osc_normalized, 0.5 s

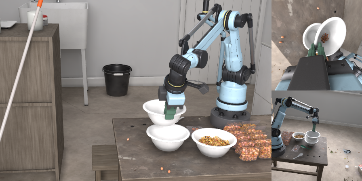R 310 233 146, 0 -45 -89, 0 -89 45, 12. Camera 564 1317 597, -12 -94 -32, -99 12 3

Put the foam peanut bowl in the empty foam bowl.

[-0.057, 0.118, -0.061, -0.006, -0.004, 0.002, 0.85]
